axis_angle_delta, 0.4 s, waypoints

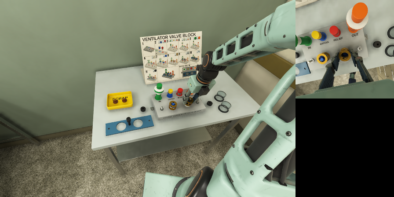R 478 -23 79, 18 7 -98, 35 -94 0, 41. Base. Camera -3 145 610, 66 8 -75, 13 -99 0

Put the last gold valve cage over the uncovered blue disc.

position: 0.7 0.2 -0.6; rotation: -0.37 0.93 0.00 10.6; gripper: 3.0
base: 0.0 0.0 0.0
